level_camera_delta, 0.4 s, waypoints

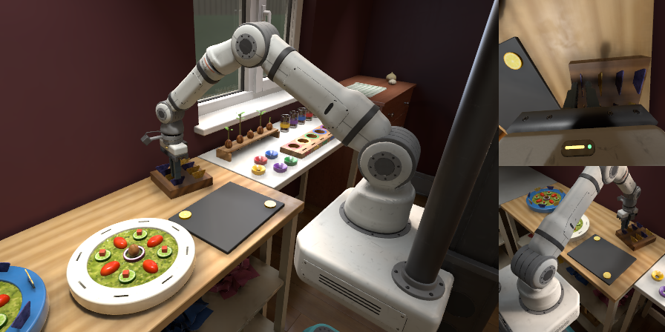R -238 529 962, 0 100 -1, -62 1 78, 14. Base. Camera 1406, 1 45 89, 100 -3 0

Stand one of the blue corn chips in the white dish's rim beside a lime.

R503519502 B500500500
